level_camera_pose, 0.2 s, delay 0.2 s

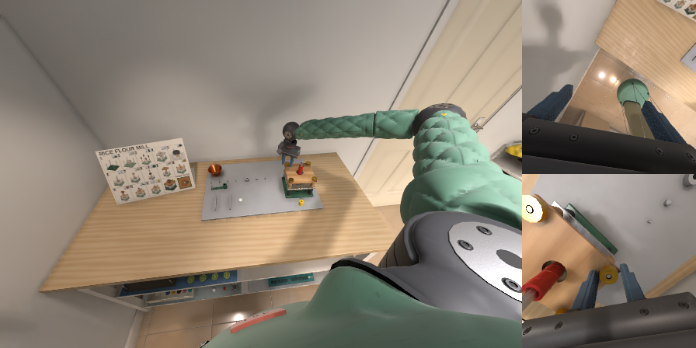R 150 656 743, 0 100 0, -88 0 48, 35. L -731 178 147, 0 100 0, 90 0 44, 110. Base. Head -26 45. Camera 811, 0 71 71, 100 0 0
R538664436500600500412500548035 L317545287500600500590500544110 B500500500 E500500

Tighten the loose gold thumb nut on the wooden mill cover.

R538664436500600500406500466035
